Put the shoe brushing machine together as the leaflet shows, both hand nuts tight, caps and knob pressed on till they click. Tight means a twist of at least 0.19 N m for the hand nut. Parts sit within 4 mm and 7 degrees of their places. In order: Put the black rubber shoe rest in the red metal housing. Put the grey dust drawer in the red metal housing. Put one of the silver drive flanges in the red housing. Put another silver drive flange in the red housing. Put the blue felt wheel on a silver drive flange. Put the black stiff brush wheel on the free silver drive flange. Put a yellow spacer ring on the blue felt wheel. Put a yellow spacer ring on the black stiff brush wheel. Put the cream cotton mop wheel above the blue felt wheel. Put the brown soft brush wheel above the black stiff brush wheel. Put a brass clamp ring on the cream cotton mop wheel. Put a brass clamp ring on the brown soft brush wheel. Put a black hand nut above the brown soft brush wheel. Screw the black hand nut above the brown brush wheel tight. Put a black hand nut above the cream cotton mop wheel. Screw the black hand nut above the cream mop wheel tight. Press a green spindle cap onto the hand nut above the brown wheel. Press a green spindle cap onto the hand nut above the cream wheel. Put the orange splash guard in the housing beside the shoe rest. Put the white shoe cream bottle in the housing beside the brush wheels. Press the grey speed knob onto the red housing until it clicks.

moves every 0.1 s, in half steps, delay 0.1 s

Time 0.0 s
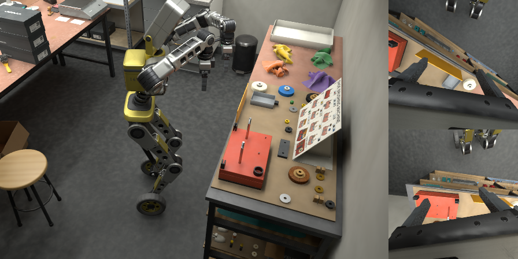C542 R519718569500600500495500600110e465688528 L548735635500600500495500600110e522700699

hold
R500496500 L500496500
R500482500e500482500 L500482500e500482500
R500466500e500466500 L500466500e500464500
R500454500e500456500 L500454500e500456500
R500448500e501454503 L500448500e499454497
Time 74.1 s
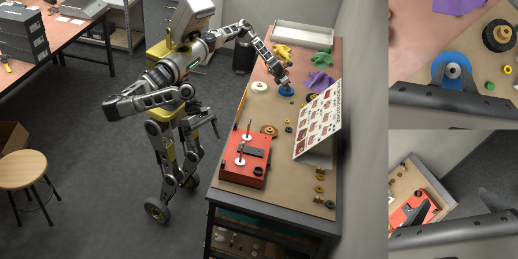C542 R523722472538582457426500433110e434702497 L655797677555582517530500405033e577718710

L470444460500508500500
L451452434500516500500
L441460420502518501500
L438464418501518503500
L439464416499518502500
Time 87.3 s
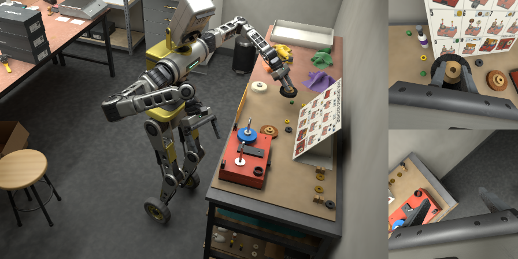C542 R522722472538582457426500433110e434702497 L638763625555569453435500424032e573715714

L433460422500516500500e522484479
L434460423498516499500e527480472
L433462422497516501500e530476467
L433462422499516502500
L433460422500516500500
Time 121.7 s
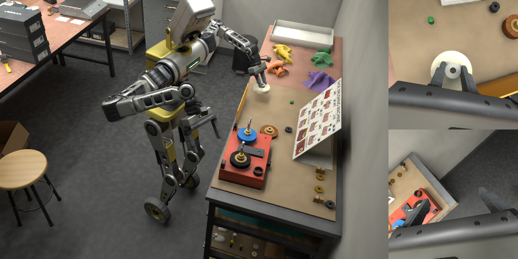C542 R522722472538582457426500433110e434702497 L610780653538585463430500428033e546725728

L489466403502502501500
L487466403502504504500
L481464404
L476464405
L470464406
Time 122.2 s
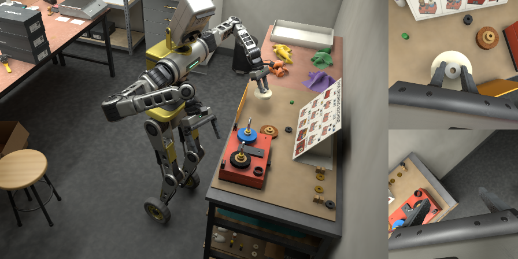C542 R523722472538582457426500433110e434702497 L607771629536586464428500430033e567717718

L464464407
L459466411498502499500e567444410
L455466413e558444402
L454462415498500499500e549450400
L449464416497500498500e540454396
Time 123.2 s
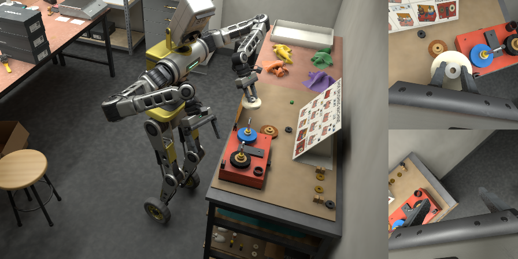C542 R523722472538582457426500433110e434702497 L579751580538584461428501431033e594687660

L433466432497502498500e479464400
L440470439497500498500
L451476451497500498500
L470484470
L487492486
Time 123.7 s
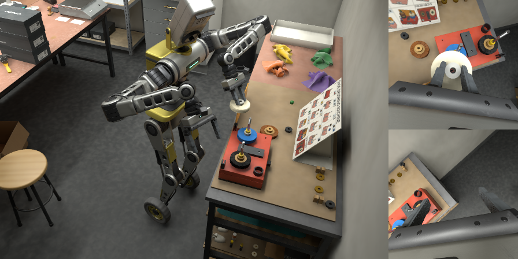C542 R522722472538582457426500433110e434702497 L563743565540582459428501431033e588680639

hold
hold
hold
L514500487
L528500473
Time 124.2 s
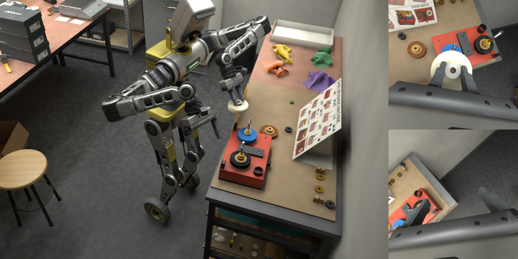C542 R522722472538582457426500433110e434702497 L563742563540582458427500431033e588680638

L534502468
L534500465
L534498465
L534500465e500506493
L532500468e498504492
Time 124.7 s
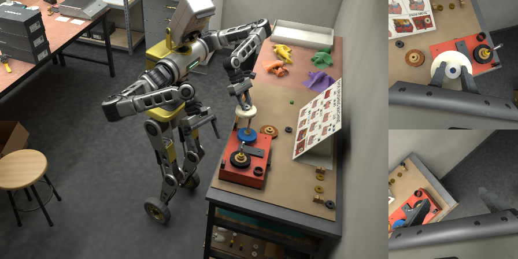C542 R522722472538582457426500433110e434702497 L572742554540582459428500431033e589683637

L527500472500502500500e500506493
L516504484
L505510496
L500512500
L500514500
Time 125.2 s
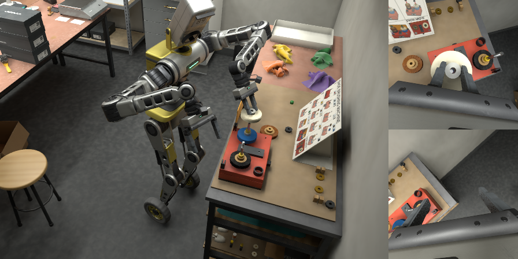C542 R523722472538582457426500433110e434702497 L577744549539582458427500432033e589685635

L500514500
L500512500
hold
L499502502
hold
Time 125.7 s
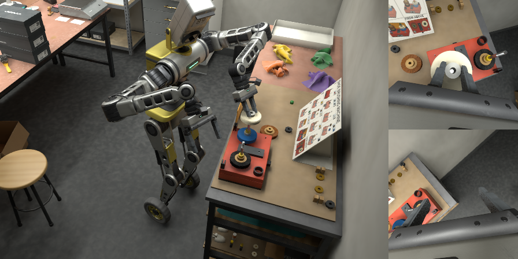C542 R523722472538582457426500433110e434702497 L577747549539582458427500432033e590687634

L500500500
L500504500
L500526500
L500550500
L500562500
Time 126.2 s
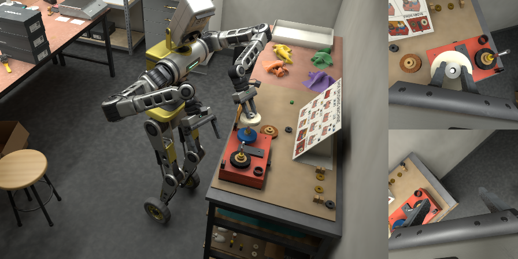C542 R522722472538582457426500433110e434702497 L577752549539582458427500432033e590690633

L500564500
L500552500e504522488
L500536500
L499518502
hold
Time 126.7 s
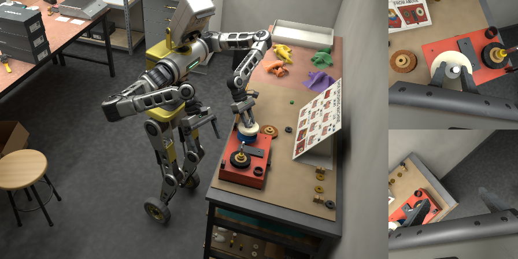C542 R522722472538582457426500433110e434702497 L577765549539582458427500432033e591695630

hold
hold
L500500500500500500516
hold
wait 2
L497488505
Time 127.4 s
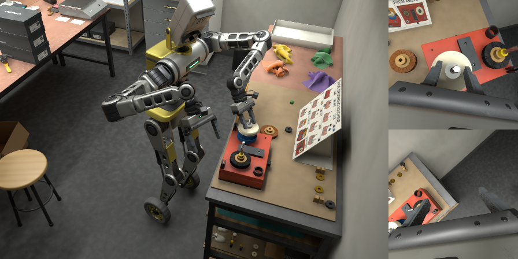C542 R523722472538582457426500433110e434702497 L577765549539582458427500432049e591696630

L488466514
L485446526500500500503
L489440536500504500500
L511452547500512500505
L541476557500520500500e518492600
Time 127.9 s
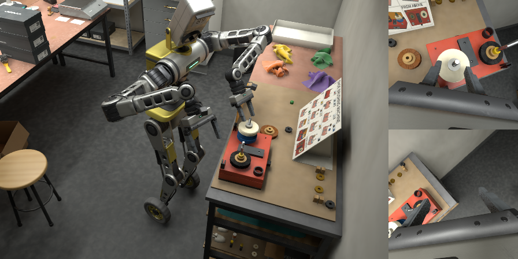C542 R522722472538582457426500433110e434702497 L575753556538582457425500434056e593689640

L558508557500524500500e519514606
L564542549502524501500e518538593
L563564539502518501500e515548573
L560572537500510500500e510544560
L558574540500506500500
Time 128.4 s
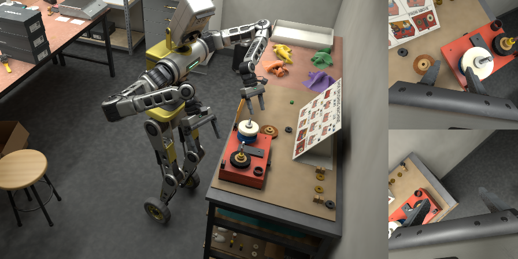C542 R523722472538582457426500433110e434702497 L589759568529582451414500448056e597696661

L556574541500506500500
L556574539
L554572538500504500500
L549564534500504500500e497526529
L538552529e497516518
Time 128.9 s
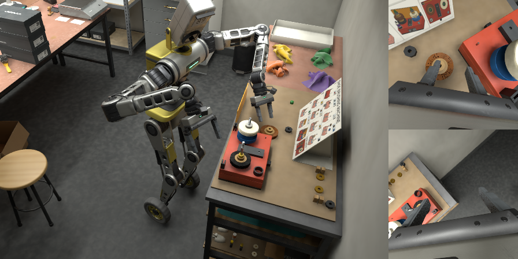C542 R523722472538582457426500433110e434702497 L604780579527582450412500453056e597707673

L526532518499502497500
hold
L502502501500500500500
hold
hold
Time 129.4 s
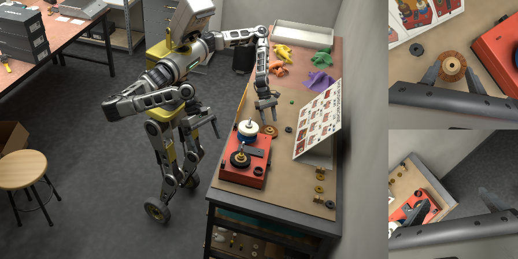C542 R523722472538582457426500433110e434702497 L610787583526582449411500454056e597710676

hold
L505516493
L506534487
L506538487
L507530490
L504526491
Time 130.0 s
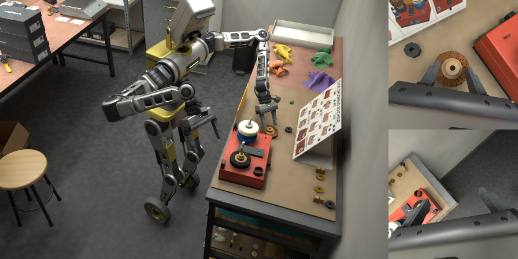C542 R523722472538582457426500433110e434702497 L612794580526582449411500454056e598714672

L503524492
L503514495
L501504498
hold
hold
L500500500500500500460
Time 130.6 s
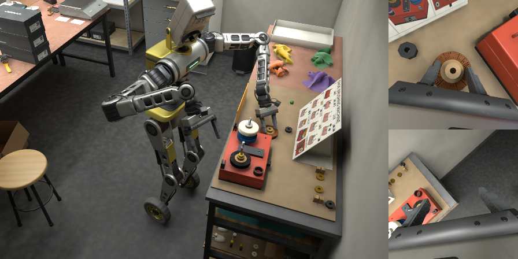C542 R522722472538582457426500433110e434702497 L612798579526582449411500454056e598717670

L500500500500500500460
L500500500500500500461
hold
L500496500
Re500502500 L498472499e500476500
L495442494
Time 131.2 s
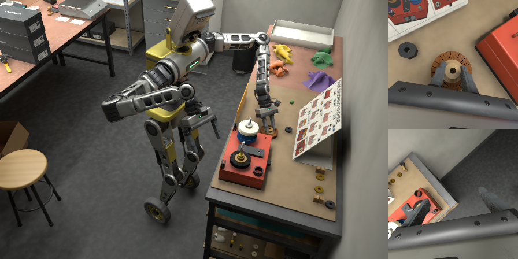C542 R523722472538582457426500433110e434702497 L612797579526582449411500454033e598715670

L483420483500502500500
L472408473500504500500
L466404464500504500500e497448486
L463406462500504500500e496446478
L463406462500504500500e494450477
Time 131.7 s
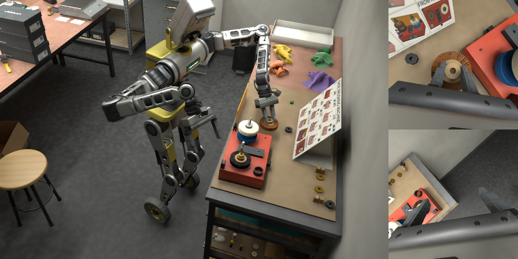C542 R523722472538582457426500433110e434702497 L606774573525582448410500456033e597701668

L463406462500506500500e492450477
L463406462498506499500e490450476
L461408461498504499500e488452475
L453416453500506500500e489456463
L444430444500508500500e488460448
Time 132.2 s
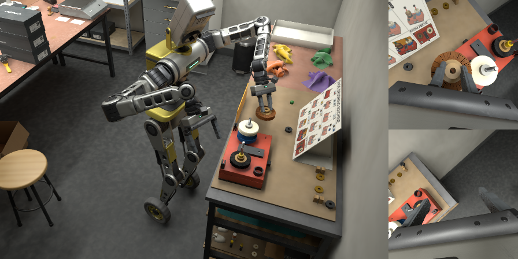C542 R523722472538582457426500433110e434702497 L596751564524581447408500460033e595691663

L435452436500510500500e487468435
L428470428499512502500e483476425
L423486425499512502500e479482418
L423498425500510500500
L424508428500510500500
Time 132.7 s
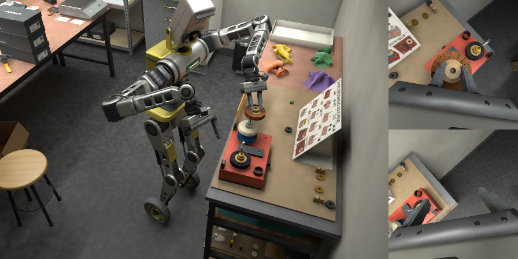C542 R523722472538582457426500433110e434702497 L576739544517582445405500470033e589682639

L427512430500510500500
L439514441500508500500
L455510457500506500500
L476504479
hold
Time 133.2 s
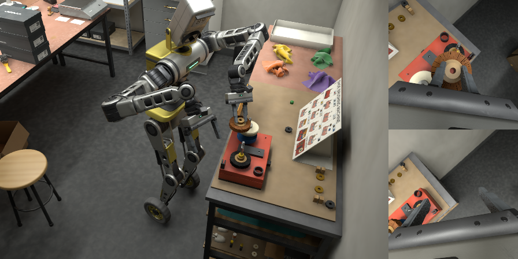C542 R522722472538582457426500433110e434702497 L559742528513582445403500477033e583683623

L500500500
hold
L502500497
L505500482
L509500465
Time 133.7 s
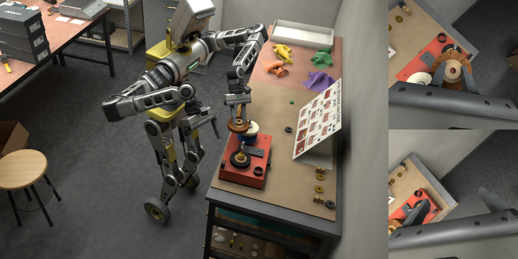C542 R522722472538582457426500433110e434702497 L560742527513582444403500477033e582684621

L510502454
L511500452
L511500452
L511500452
L509500455
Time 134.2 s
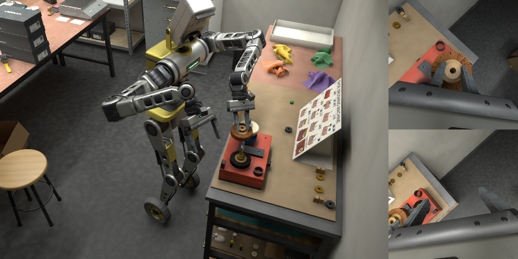C542 R523722472538582457426500433110e434702497 L562742515513582445403500477033e578689612

L509500462
L506504477
L502510494
L502512501
L500512500
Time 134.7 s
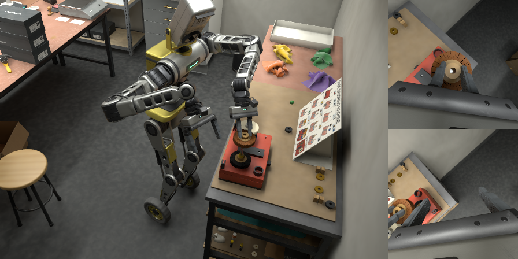C542 R523722472538582457426500433110e434702497 L564744508513582444403500477033e576692608

L500512500
L500512500
L502508501
hold
hold
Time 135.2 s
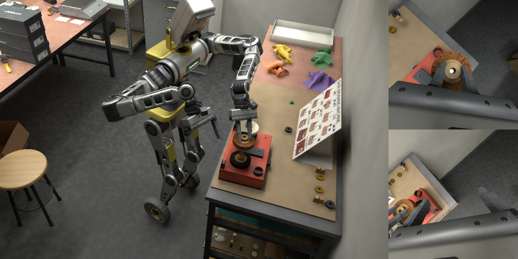C542 R523722472538582457426500433110e434702497 L564747508513582444403500477033e576693608

hold
L500526500
L500552500e502516494
L500566500e502522494
L499562502
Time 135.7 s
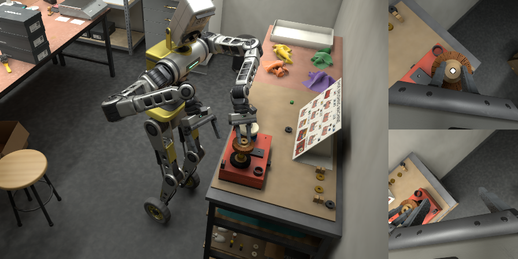C542 R522722472538582457426500433110e434702497 L564755508513582444403500477033e576696607

L499556502
L500536500
L500518500
hold
hold
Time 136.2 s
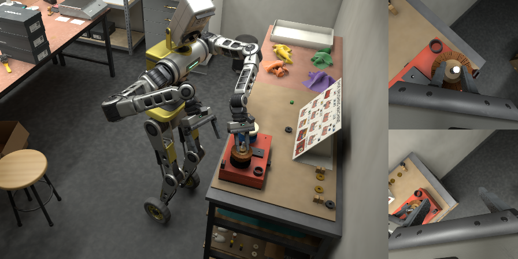C542 R523722472538582457426500433110e434702497 L564764508513582444403500477032e577701605

hold
L499498502500500500516
hold
hold
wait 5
L500488507
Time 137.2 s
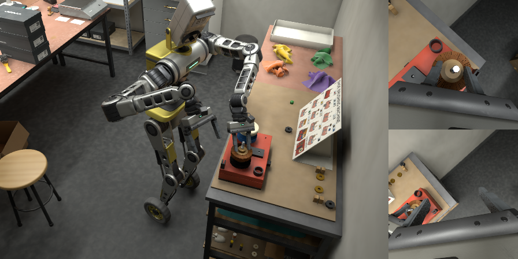C542 R523722472538582457426500433110e434702497 L564764508513582444403500477048e577700606

L497466518
L492452533
L487450547
L483462564
L479480580
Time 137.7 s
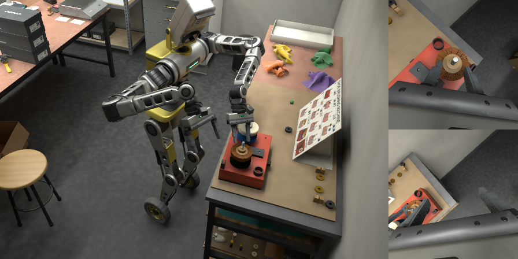C542 R522722472538582457426500433110e434702497 L562754517514582444403500477048e581691614

L478494582
L482500568e515474542
L489502544
L495502518
hold
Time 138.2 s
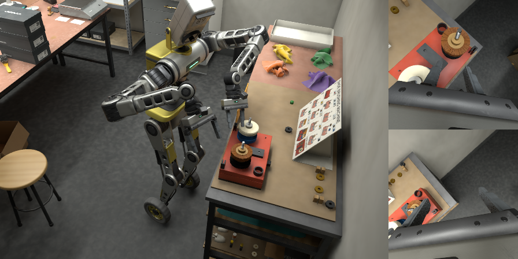C542 R522722472538582457426500433110e434702497 L558753533513582444403500477048e585685624

hold
L500500500
B500500498
B500500491
B500500482
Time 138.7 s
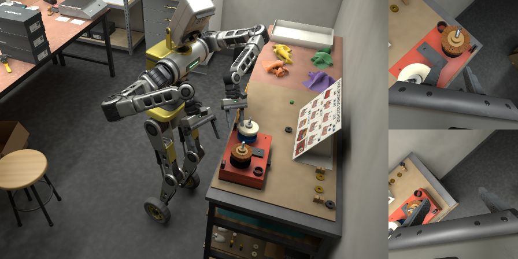C542 R521722472538582457425500434110e433702497 L557753533513582444402500478048e585685623

B500500472
R498500499 L498500499 B500500463
B500500455
R497500501 L498500499 B500500447
R497500501 B500500440
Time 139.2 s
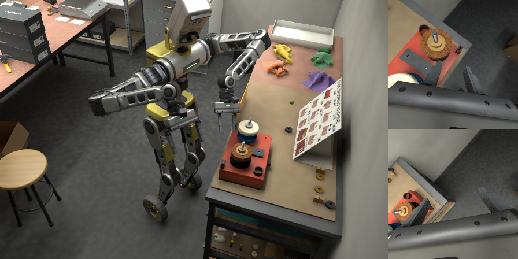C542 R499722468531582452416500446110e415702506 L543753523504582443400500493048e584685607

B500500434
B500500429
B500500425
R498500499 B500500422
B500500421
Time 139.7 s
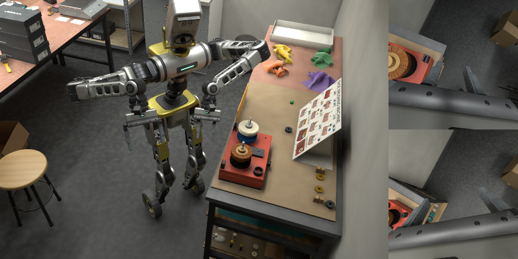C542 R457722469517582445404500471110e387703529 L515753510489582444402500520048e578685580

B500500420
B500500421
B500500422
B500500425
B500500429
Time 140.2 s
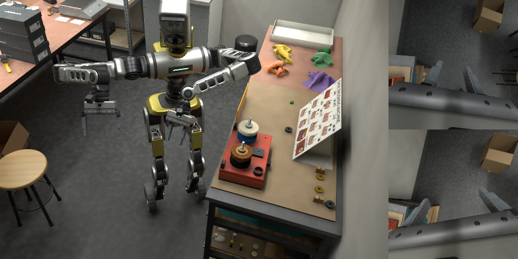C542 R418722482501582443400500498110e369703555 L485753506474582449411500546048e566685559

R502500501 B500500435
B500500441
B500500447
B500500455
R501500498 B500500463
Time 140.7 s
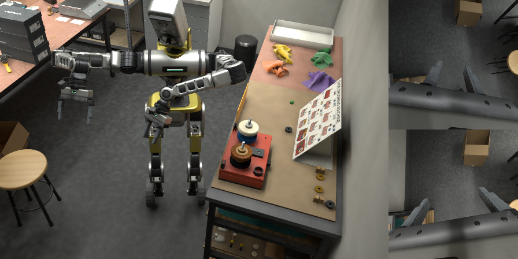C542 R389722501488582444402500521110e357703585 L459753508463582456424500565048e549685541

B500500472
B500500482
R501500498 B500500492
L503500499
R503500499
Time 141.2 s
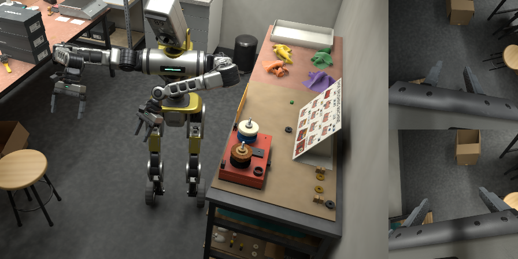C542 R380722508484582445404500528110e355702596 L451753511460582459429500571048e542685535

hold
R500500500
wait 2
R500502500 L500502500
R500510500e500510500 L500510500e500510500
R500522500e500524500 L500522500e500524500
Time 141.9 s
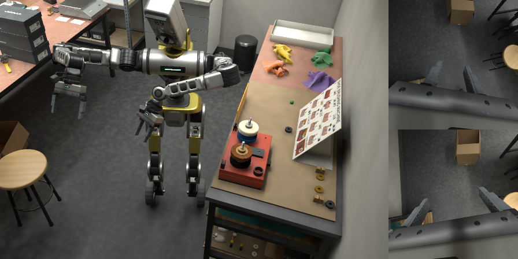C542 R381722508484582445404500528110e355703596 L452753511460582459429500571048e542686535

R500536500e500536500 L500536500e500536500
R500546500e499544502 L500546500e498544499
R500552500e499546502 L500554500e498548499
R500550500e499546502 L500550500e498546499
R500544500e500544500 L500544500e500542500
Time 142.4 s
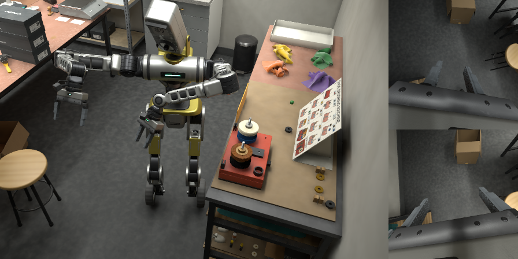C542 R381734508484582445404500528110e355715596 L452765511460582459429500570048e542698534

R500540500e500542500 L499540502e500542500
R500542500e500542500 L500542500e500542500
R500540500e500540500 L500540500e500540500
R500540500e500540500 L500538500e500540500
R500540500e500540500 L500540500e500540500
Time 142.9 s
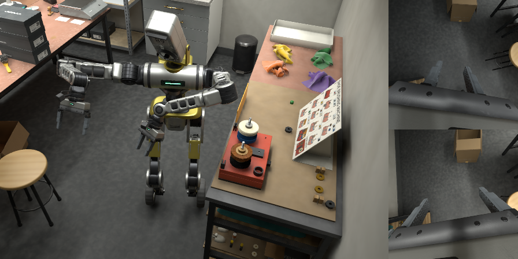C542 R381745508484582445404500528110e355726596 L452776511460582459429500571048e542709534

R500538500e500540500 L500540500e500540500
R500534500e501538498 L500534500e502538501
R500526500e502534497 L500526500e502534504
R500514500 L500514500
R500504500
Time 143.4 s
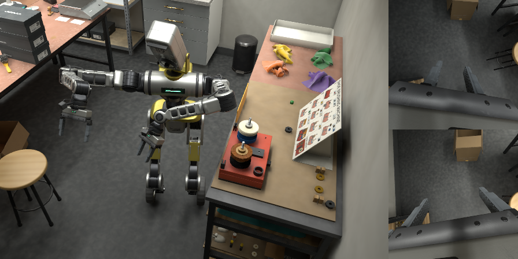C542 R381754508484582445404500528110e355735596 L452786511460582459429500571048e542718535

hold
hold
hold
L528490495500496500500
L558480489500490500500
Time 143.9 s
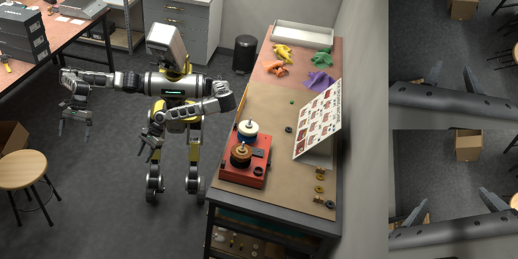C542 R381754508484582445404500528110e355735596 L452785511460582459429500570048e544718535

L583470485500484500500
L596466484501482498500
L602464483501482498500e585480535
L603464484500482500500e585482542
L605462482500480500500e583490545
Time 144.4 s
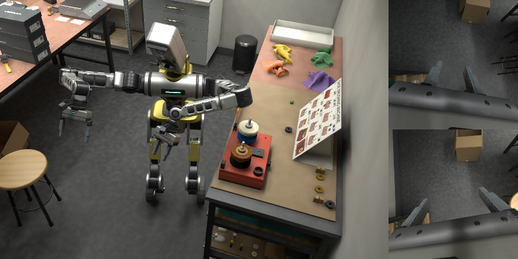C542 R381754508484582445404500528110e355735596 L477776506467582454419500559048e567713543

L603462481503480499500e579498547
L603464481501480498500e574502548
L602464483501482498500e568506552
L605464482501482498500e565510554
L605464482501480498500e558514553
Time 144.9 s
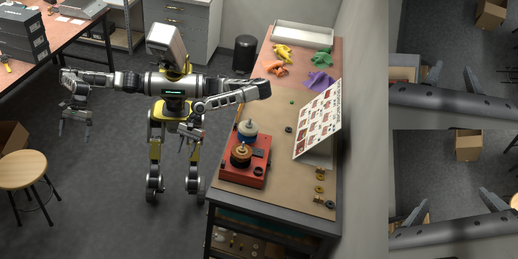C542 R381755508484582445404500528110e355735596 L505766501475583449410500543048e587714557

L605466482501478498500e552514551
L605470482500478500500
L606474483500478500500
L610478486501476498500
L610480486501474498500
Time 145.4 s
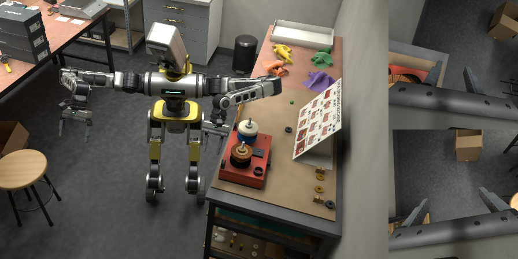C542 R381754508484582445404500528110e355735596 L531758497485583446404499526048e598719568

L610486486498474499500e528522541
L611488487498474499500
L611488487500474500500
L611490487500472500500
L610492489501472498500
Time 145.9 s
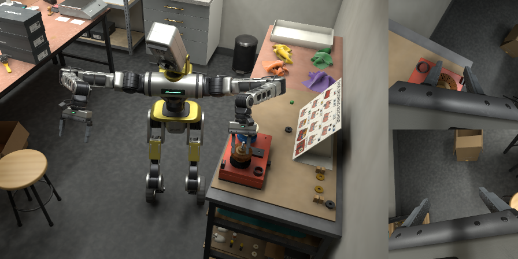C542 R381755508484582445404500528110e355735596 L562754493498583444400499502048e606726579

L611496491499474497500
L612502492498474499500
L613508495500472500500e510516521
L612514500500472500500e508514520
L609516500498474499500
